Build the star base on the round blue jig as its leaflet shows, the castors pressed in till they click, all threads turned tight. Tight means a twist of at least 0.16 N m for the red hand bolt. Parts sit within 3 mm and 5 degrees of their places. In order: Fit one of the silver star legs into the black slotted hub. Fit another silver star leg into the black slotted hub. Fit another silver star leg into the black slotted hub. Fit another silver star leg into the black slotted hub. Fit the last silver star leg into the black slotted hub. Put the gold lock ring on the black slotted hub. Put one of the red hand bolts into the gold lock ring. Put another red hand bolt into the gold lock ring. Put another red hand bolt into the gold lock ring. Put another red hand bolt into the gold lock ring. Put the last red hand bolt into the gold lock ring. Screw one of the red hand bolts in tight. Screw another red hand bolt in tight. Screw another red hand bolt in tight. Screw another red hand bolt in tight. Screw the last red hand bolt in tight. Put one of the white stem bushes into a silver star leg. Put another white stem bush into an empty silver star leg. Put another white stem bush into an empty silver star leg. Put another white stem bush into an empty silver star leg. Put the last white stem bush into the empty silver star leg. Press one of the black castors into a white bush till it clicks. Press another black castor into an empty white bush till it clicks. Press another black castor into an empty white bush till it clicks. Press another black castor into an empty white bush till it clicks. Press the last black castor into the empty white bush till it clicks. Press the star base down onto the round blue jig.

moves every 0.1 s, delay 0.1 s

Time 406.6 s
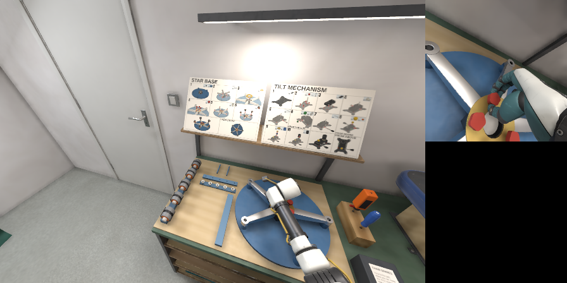C536 R590678368499600500562500578019t514528623i524563625m505561624r490540563l479539557e571630267 E487535

R499499500499546500500t507536484i496481492m500483492r500500497l500500498
R500499499500546500500t510537483m499482491l500500498
R500498498500544500500t513537483r500501497l500500498
R500498498499531499500t515537483l500501498
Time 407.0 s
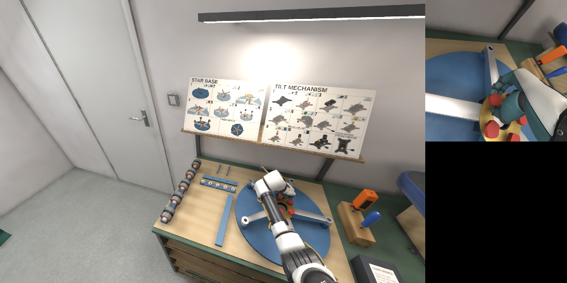C536 R591678368499600500596501528017t507529623i524560624m506562624r490540560l479540554e559628279 E487535

R500498498499515499500
R499498497500504500500t517537483m500481490r499501498l500501499
hold
Rt519537483m499480490r500501499l500501499
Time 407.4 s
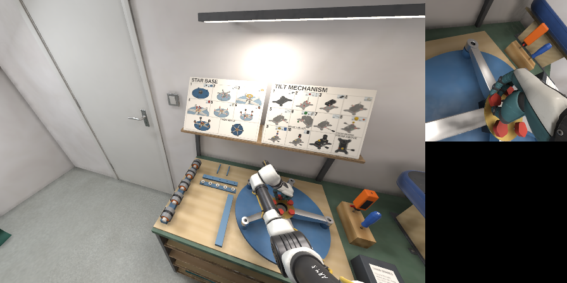C536 R590678367500600500600500501016t506530623i524559624m506562624r490541557l479541552e555625286 E487535

Rt512524492i497490496m498487494
Rt501504499i499498499m499498499l500499500
Rt499499500i500501500m499502500r500499501l500499501
Rt500497500i500503500m500503500
Rt502495500i499505500m499505500r500499502l501500501
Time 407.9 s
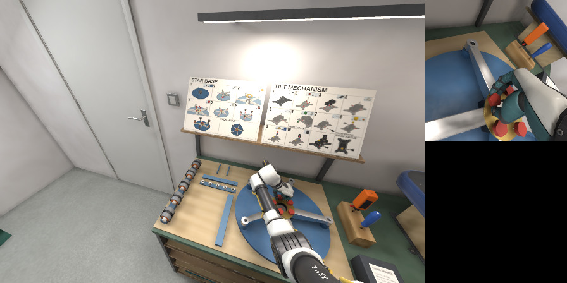C536 R590678367500600500600500500020t506528623i525561625m507564625r490542557l478541551e555625287 E487535

Rt506496501i499506500m499505500r500498503l501499504
Rt506498501i499506500m499502500r500499506l500499503
Rt505500501i500503501
Rt503501501i500500501l500500502
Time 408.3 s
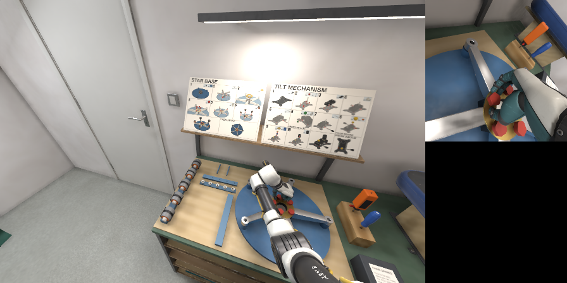C536 R590678367499600500600501500030t511523624i524568625m506569625r490539561l478540555e555625287 E487535

Rt502501500r500500502
Rm500500501r500500502
Rl500500502
Rt501500500r500501502
R500498499500499500500
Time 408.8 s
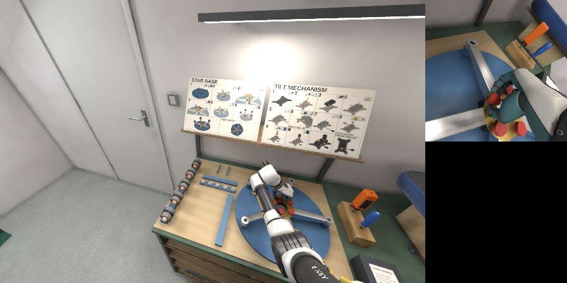C536 R590678368499600500600501501029t514525624i524569626m506569626r490540565l478540558e555625287 E487535

R499498499500484500500l501500501
R499498498500464500500
R499499497500452500500
R500498498501449500500l500499501
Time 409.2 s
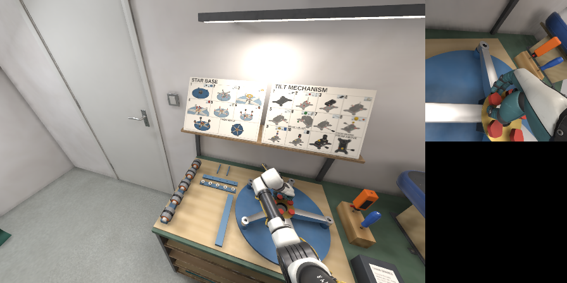C536 R590678367499600499595501532029t515525624i524569626m506569626r490541566l479540559e558628281 E487535

R499497499501449500500
R499497499501448500500
R499498500501449501500
R500498500501450501500
